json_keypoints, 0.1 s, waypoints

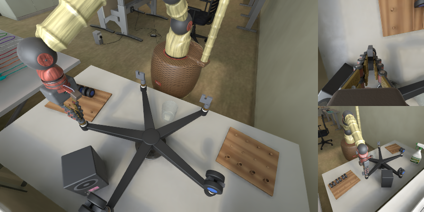R 765 78 176, 1 0 -100, -95 -32 -1, 11. Base. Camera 790 539 679, -48 -41 -78, -70 71 6
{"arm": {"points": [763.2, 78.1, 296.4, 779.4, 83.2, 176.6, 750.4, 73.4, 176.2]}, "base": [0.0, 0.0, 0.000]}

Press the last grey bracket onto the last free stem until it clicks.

{"arm": {"points": [761.1, 78.3, 279.8, 770.2, 81.2, 159.7, 751.3, 74.7, 159.8]}, "base": [0.4, -0.9, 0.000]}
